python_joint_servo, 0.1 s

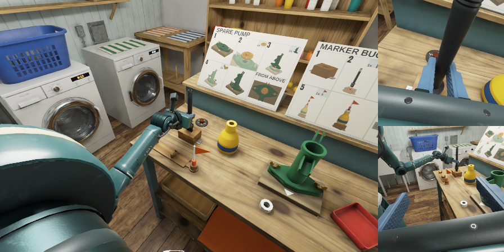R joints -19 30 42 124 -52 90 -68, 287 -269 315, 26 96 -7, 96 -24 16, 110. L joints 13 24 6 89 -155 39 -3, 611 416 135, 90 8 -42, 8 -100 -1, 19. Torso joints 483. Base. Head 36 40. Camera 98 50 600, 62 45 -64, 59 -81 0
right.servo_j([-0.331, 0.531, 0.729, 2.166, -0.913, 1.579, -1.182])
right.gripper.move(0.110)
left.servo_j([0.220, 0.427, 0.112, 1.548, -2.697, 0.681, -0.058])
left.gripper.move(0.019)
torso.move(0.483)
base.move(0.000, 0.000, 0.000)
head.move(0.628, 0.698)

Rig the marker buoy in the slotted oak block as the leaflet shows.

left.servo_j([0.219, 0.424, 0.112, 1.544, -2.701, 0.676, -0.059])
left.gripper.move(0.000)
